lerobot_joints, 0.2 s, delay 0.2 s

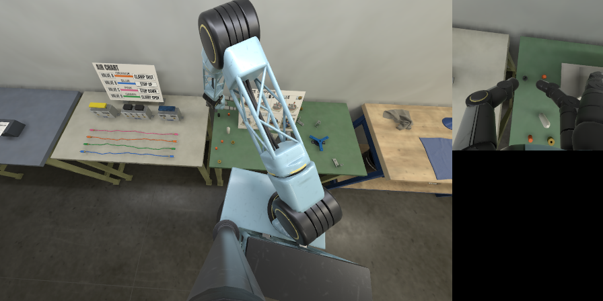R joints -44 56 -4 104 69 -14 48, 681 436 174, 50 7 -86, 21 -98 4, 34, tips 0 -30 176, 30 120 161, 0 27 178, -30 120 161. Torso joints 845. Camera -4 217 1072, 37 9 -92, 23 -97 0
{"j1.pos": -43.7, "j2.pos": 55.8, "j3.pos": -3.8, "j4.pos": 104.0, "j5.pos": 68.6, "j6.pos": -14.1, "j7.pos": 48.3, "grip.pos": 22, "thumb_x.pos": 0.0, "thumb_y.pos": -29.8, "thumb_z.pos": 176.0, "index_x.pos": 30.3, "index_y.pos": 120.2, "index_z.pos": 161.0, "middle_x.pos": 0.0, "middle_y.pos": 27.3, "middle_z.pos": 178.2, "ring_x.pos": -30.3, "ring_y.pos": 120.2, "ring_z.pos": 161.0, "t1.pos": 845.4}

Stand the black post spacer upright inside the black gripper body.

{"j1.pos": -39.7, "j2.pos": 64.7, "j3.pos": 0.6, "j4.pos": 97.6, "j5.pos": 60.3, "j6.pos": -18.4, "j7.pos": 53.7, "grip.pos": 22, "thumb_x.pos": 0.0, "thumb_y.pos": -29.9, "thumb_z.pos": 176.0, "index_x.pos": 30.3, "index_y.pos": 124.5, "index_z.pos": 157.2, "middle_x.pos": 0.0, "middle_y.pos": 27.2, "middle_z.pos": 178.2, "ring_x.pos": -30.3, "ring_y.pos": 124.5, "ring_z.pos": 157.2, "t1.pos": 845.7}
